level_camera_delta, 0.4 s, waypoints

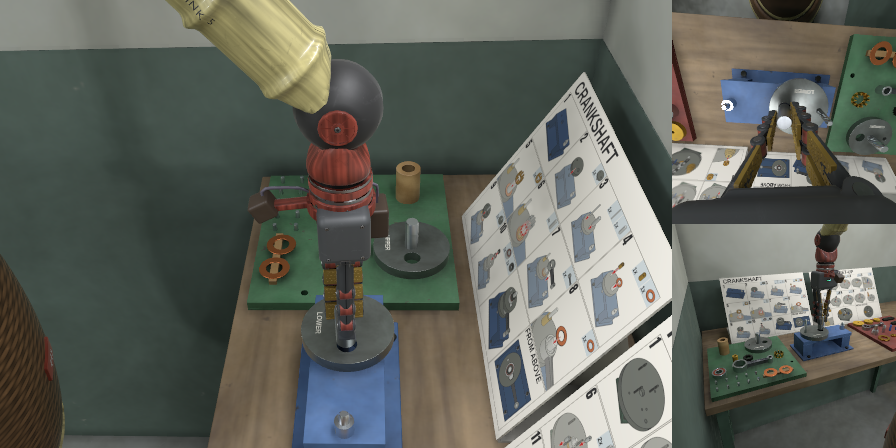R -14 601 554, -1 100 0, -7 0 100, 22. Camera 743, -3 64 77, 100 4 0

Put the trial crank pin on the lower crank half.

R501509500500500501490
